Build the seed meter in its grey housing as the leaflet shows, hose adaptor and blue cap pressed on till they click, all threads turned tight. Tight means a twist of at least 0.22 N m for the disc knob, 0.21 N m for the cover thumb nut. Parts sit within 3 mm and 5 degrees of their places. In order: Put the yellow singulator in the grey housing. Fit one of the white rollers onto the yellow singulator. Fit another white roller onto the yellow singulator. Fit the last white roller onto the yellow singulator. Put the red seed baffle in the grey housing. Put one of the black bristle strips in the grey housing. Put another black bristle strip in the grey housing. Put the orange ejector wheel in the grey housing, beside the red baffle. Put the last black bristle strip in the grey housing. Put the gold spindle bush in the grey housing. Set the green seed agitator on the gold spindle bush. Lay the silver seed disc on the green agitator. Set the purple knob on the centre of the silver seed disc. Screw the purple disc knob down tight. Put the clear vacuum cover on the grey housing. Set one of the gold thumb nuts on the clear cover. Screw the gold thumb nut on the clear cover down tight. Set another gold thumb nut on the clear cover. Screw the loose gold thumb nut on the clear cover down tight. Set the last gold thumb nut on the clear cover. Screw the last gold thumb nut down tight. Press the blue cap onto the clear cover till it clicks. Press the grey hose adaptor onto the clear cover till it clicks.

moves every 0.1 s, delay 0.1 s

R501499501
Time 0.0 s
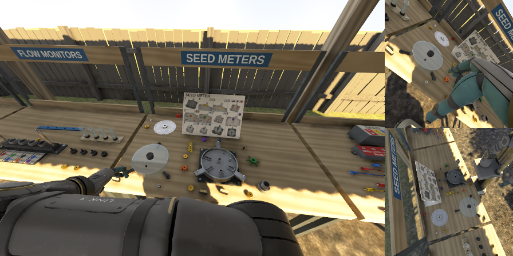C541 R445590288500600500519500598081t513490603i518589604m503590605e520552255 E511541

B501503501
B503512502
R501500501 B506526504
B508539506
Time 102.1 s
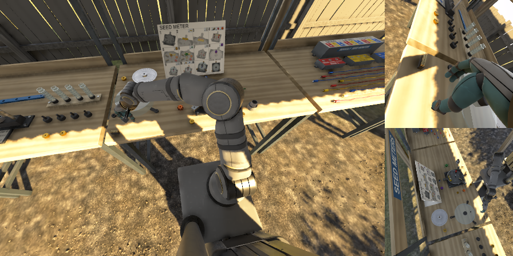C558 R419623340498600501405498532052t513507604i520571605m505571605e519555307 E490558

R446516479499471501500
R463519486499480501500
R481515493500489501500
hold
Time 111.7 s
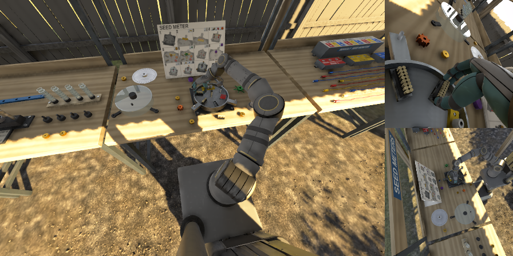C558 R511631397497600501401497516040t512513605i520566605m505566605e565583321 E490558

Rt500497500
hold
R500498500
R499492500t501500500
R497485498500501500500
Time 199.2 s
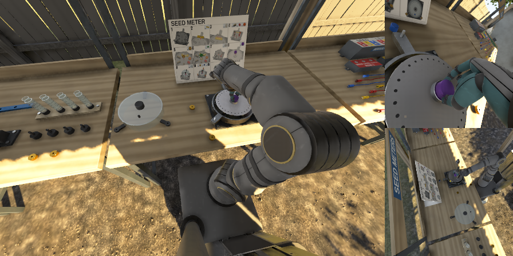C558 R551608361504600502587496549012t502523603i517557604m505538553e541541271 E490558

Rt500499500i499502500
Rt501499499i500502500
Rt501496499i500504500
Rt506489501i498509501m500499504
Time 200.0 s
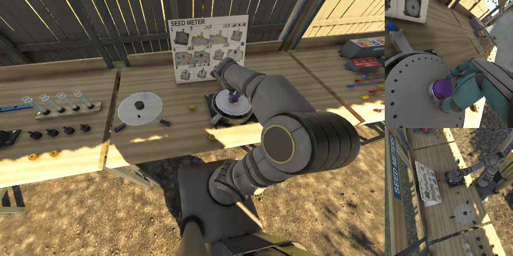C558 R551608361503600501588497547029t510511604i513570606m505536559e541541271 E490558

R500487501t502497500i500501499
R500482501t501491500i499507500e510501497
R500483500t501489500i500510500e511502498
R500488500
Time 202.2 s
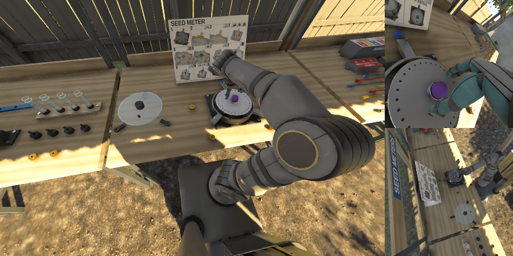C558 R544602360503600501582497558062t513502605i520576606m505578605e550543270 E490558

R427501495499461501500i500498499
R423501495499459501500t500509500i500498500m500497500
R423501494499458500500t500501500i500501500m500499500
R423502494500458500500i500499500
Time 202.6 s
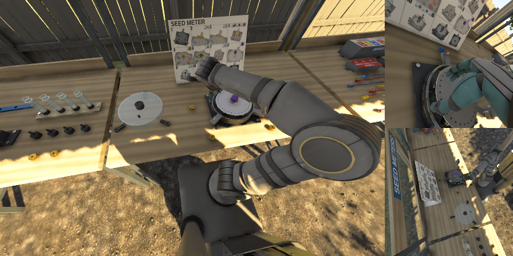C558 R519602359502600502548497588054t513507605i520574605m505573605e556545273 E490558

R423502494500458501500e490498513
R423502495500458501500e482496514
R422502495500458501500
R423501495500458501500
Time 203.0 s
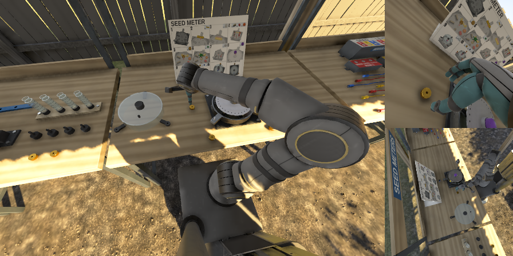C558 R492603357501600502499498600056t513505605i520574605m505573605e551544278 E490558

R423502495499458501500
R429501496499462501500
R437499498500466501500
R443497498501469502500
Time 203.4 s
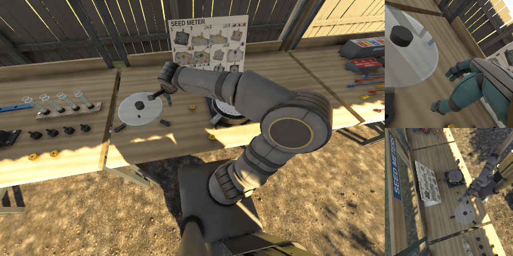C558 R467604355500600501453499588056t513505605i520574605m505573605e539543283 E490558

R442497498501468502500
R439499498500467501500
R446502498500472500500
R460503498500479500500
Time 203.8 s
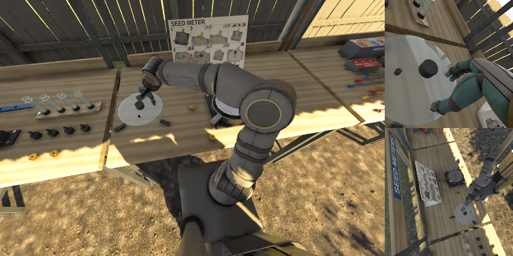C558 R449603354499600501427498568056t513505605i520574605m505573605e536547295 E490558

R479501498501488501500
hold
hold
R500499500
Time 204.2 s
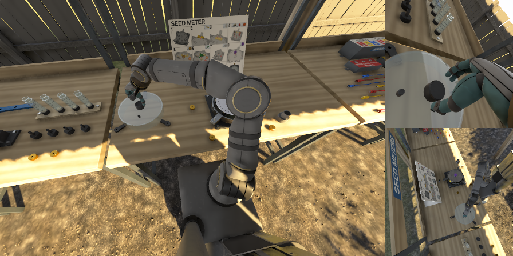C558 R439604353498600502415498553056t513505605i520574605m505573605e533552305 E490558

hold
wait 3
R501499500
R502498500
hold
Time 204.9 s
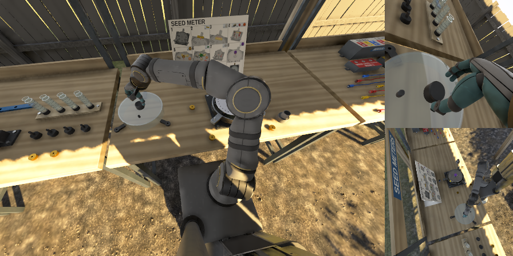C558 R438604353498600502415498553056t513505605i520574605m505573605e533552305 E490558

hold
hold
R500506499
R499513499499500500500
R499518499
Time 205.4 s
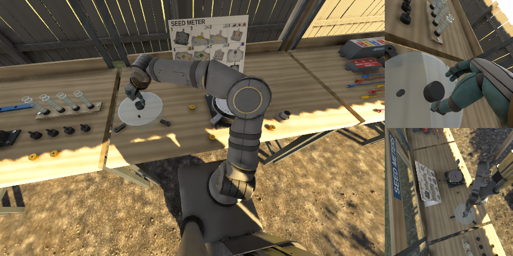C558 R439605353498600502415498553056t513505605i520574605m505573605e533552305 E490558

R500518499t500502500i500497500m500497500
R501515500t500503500i500498500m500498500
R501510500t500515499i500493500m500493499
Rt500503500i500498500m500498500
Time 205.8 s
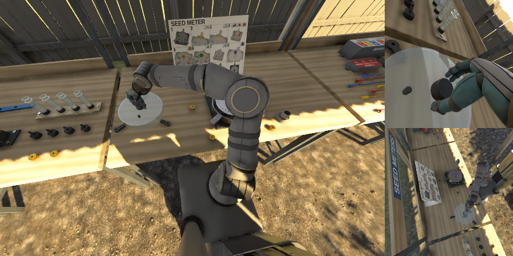C558 R438610352498600501415498553053t513506605i520572605m505571605e532552306 E490558

Rt500511499i500493500m500493499
Rt500495500i500501500m500502500
Rt500501500i500498500m500498500
Rt500498500i500495500m500496501
Ri500495500m500496501
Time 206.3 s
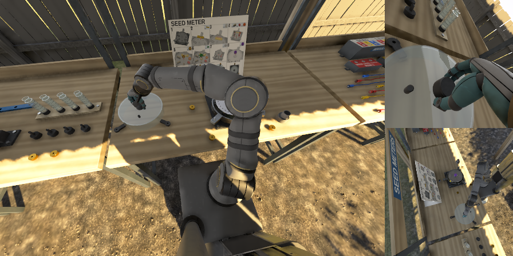C558 R438611352498600501415498553040t513513604i520566605m505566605e532553306 E490558

Ri500495500m500495500
Rt500501500i500499500m500499500
Rt500510499i500496499m500496499
Rt501521496i499490498m500491497
Rt503532490i499484496m500485494
Rt503531489i498484496m499485494
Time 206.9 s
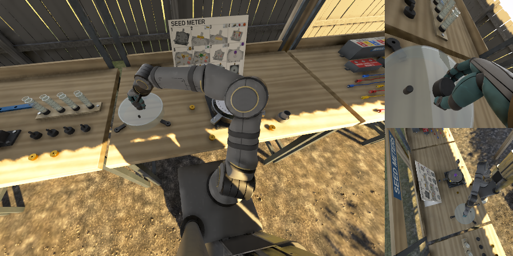C558 R438612352498600501415498553033t513516604i520562605m505562605e532553306 E490558

Rt503532488i498482495m499483494
hold
Rt504532489
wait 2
R509497501
R520495502
R539489504
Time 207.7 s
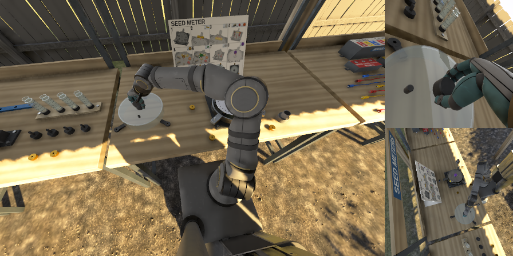C558 R440611352498600501415498552032t513517604i520561605m505562605e534552305 E490558

R555483504e542493481
R569474506e553497478
R576469506500499500500
R578465507
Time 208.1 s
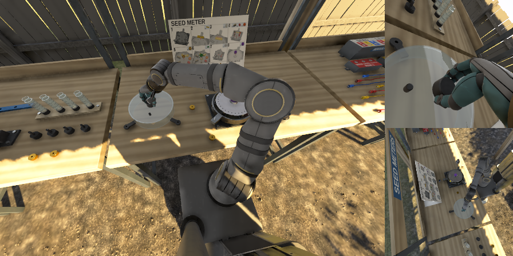C558 R458606354498600501415498553032t513517604i520561605m505561605e550550298 E490558

R579465506
R579466506
R579468506499499500500
R579473507
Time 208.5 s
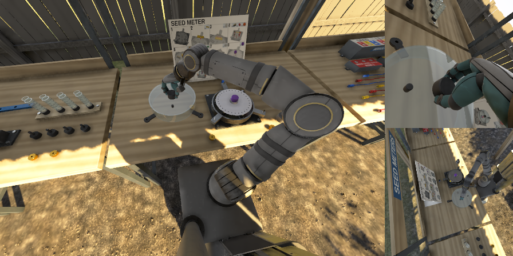C558 R485594356498600501415497552032t514517604i520561605m505561605e569556290 E490558

R579479507499499499500
R579486507
R579492506
R579499506500499500500
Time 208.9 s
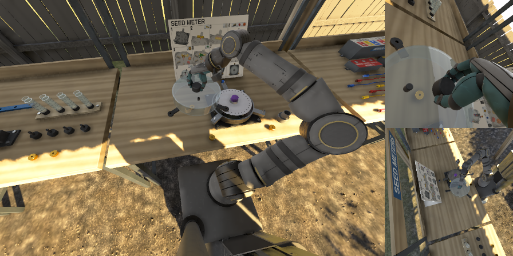C558 R508588358498600501414498551032t514517604i520561605m504561605e578561286 E490558

R579505506t502532488
R576511507
R571514506
R555513505499500499500
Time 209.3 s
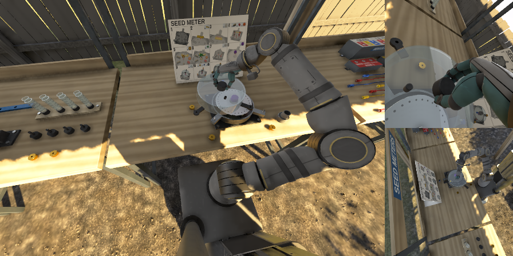C558 R538590360498600501413497550032t514517604i520561605m504561605e588572279 E490558

R539510503
R520504502
hold
R502499501
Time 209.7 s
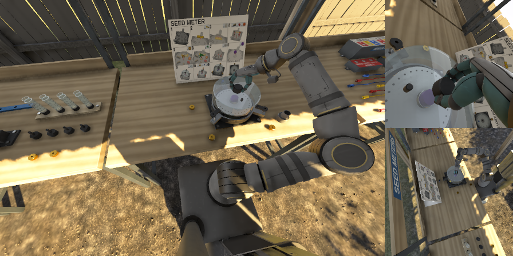C558 R551594361498600501413498550032t513517604i520561605m504561605e590574278 E490558

hold
hold
hold
R499498500
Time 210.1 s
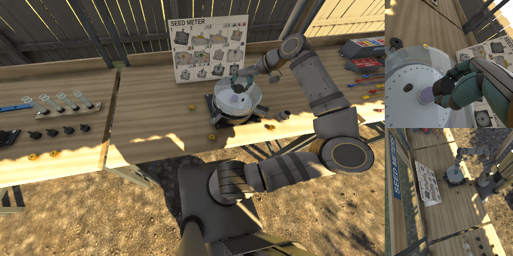C558 R551594361498600500413498550032t513517604i520561605m504561605e590574278 E490558

R498499500t501532488
hold
hold
hold
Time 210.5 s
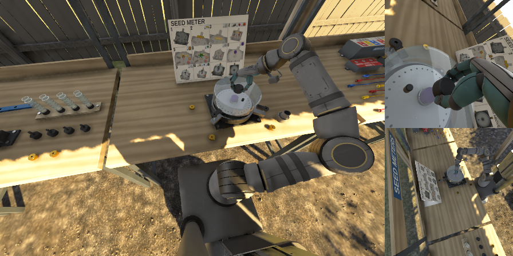C558 R551594361498600500413498550032t512517604i520561605m504561605e590574278 E490558

R500502500500498500500e503505503
R500506500499497500500
R500507501
R501505501
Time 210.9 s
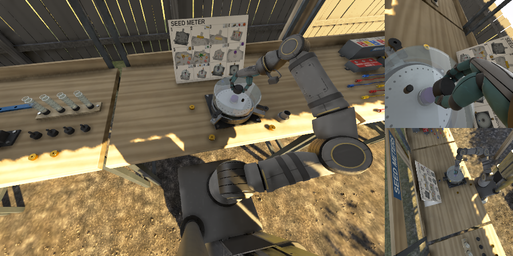C558 R551595361498600500413498549032t512517604i520561605m504561605e590576279 E490558

R500501502
R499500502
R498499501
R497499500
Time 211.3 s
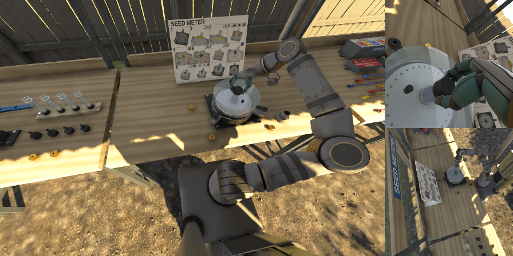C558 R551597361498600500412499548032t512517604i520561605m504561605e591576279 E490558

R498499498
R499499498
R501499498
R501500499
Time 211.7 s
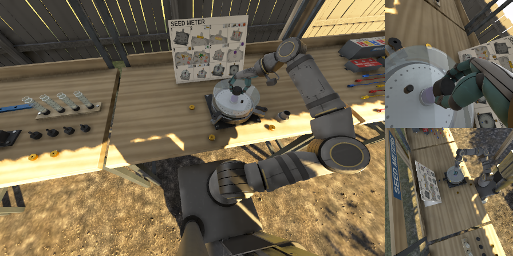C558 R550597361498600500412499548032t512517604i520561605m504561605e591576279 E490558

hold
R500502501
R500506501
R500511501
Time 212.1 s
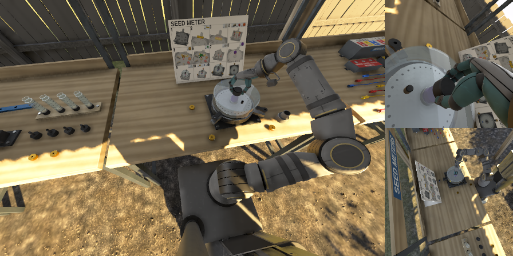C558 R550598360498600500412499548032t512517604i520561605m504561605e591577279 E490558

R500510501
R500507501
hold
hold
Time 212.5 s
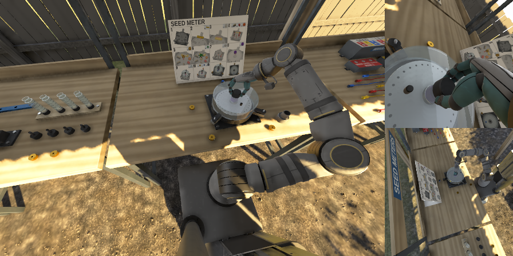C558 R550601361498600499412499548032t512517604i520561605m504561605e592578278 E490558

hold
R500501500t501517496i499491498m501492498
Rt500501500i500499500m500499500
Rt500499500i500501500m500501500
Rt500499500i500502500m499501500
Rt500499500i500502500m500502500
Rt500498500i500503500m500503500
Rt500493500i500506500m500507500
Rt500495500i500504500m501505500
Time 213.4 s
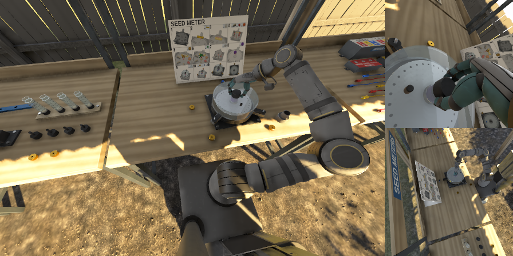C558 R551602361498600500412499548038t512514604i520564605m504565605e592578278 E490558

Rt501498500m501502500
hold
R499497500
R499493500t500501500
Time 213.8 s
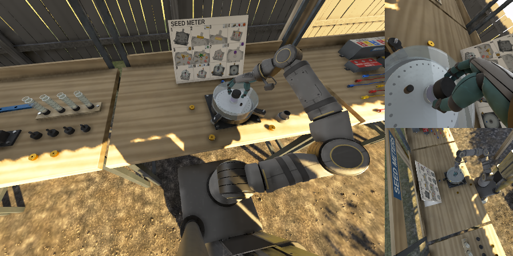C558 R551602361498600500412499548046t513510604i520568605m505569605e592578278 E490558

R499486500
R500478501
R500475501t500495500i500506500m500505500
R500478501t500489500i500511500m500511500
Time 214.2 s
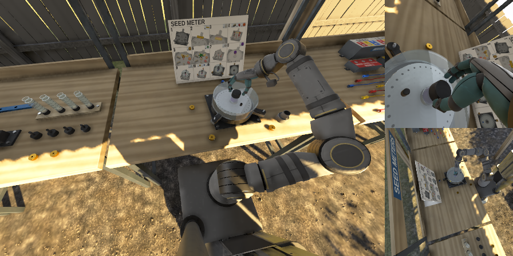C558 R550595361498600500412499548047t513510605i520569605m505569605e590575279 E490558

R500485500t500488500i500511500m500511500
Rt500492500
hold
hold
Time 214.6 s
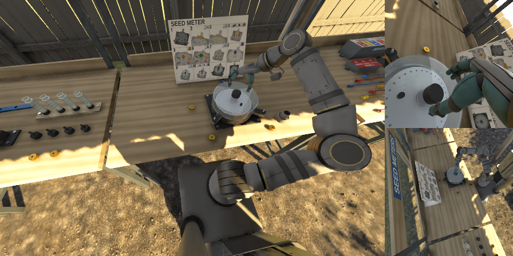C558 R551592361498600500412499548070t513498605i520580605m505581605e589574280 E490558

Rm500501500
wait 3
Rt500499500i499502500m500495499
Rt500497500i496505500m499477493
Rt500494499i494507499m499461475
Rt500493499i494506499m500464462
hold
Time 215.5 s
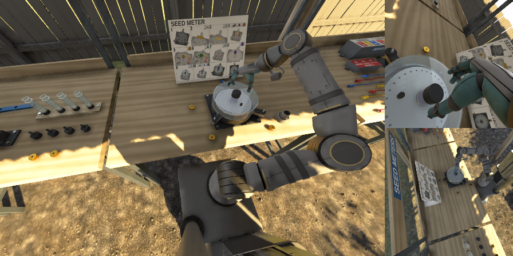C558 R551592361498600500412499548064t512495604i517586605m504557597e589574280 E490558

Rt500497499
Rm500498494
Rm500499496
hold
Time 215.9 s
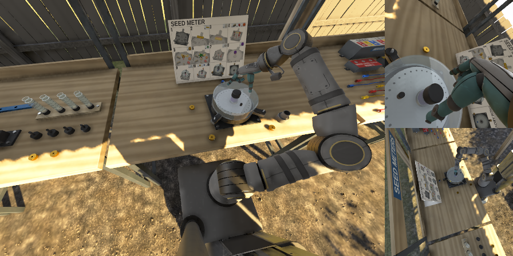C558 R551592361498600500412499548059t513490603i513587605m505537566e589574280 E490558

Rm500500498
Rt500505501i499498500
R505496497500498500500t500512502i499493501
R513492491500497500500t500516501i499488500
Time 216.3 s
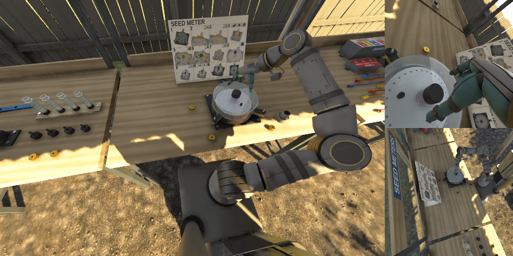C558 R551592360498600499412499547053t513494604i513582606m505536563e589574280 E490558

R528491479500494500500t500514500i500491499
R543496468500491500500t500511500
R556509459501488500500i500494499e514523472
R562522454500486501500t500506500e516532469
